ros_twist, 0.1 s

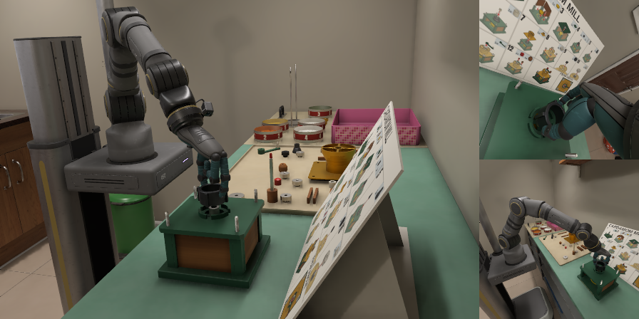R 459 -397 944, 0 0 -100, 81 -59 0, 28, tips 14 11 105, 13 65 105, 5 37 52. Base. Camera 707 -1046 1203, -28 92 -29, 96 27 -6

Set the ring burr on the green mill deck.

twist: {linear: {x: -0.001, y: 0.002, z: -0.033}, angular: {x: 0.00, y: 0.00, z: 0.00}}
gripper: {position: 0.012}
thumb: {thumb_x: 0.000, thumb_y: 0.000, thumb_z: 0.000}
index: {index_x: 0.000, index_y: 0.000, index_z: 0.000}
middle: {middle_x: 0.000, middle_y: 0.000, middle_z: 0.000}
cmd_vel: {linear: {x: 0.000, y: 0.000}, angular: {z: 0.00}}
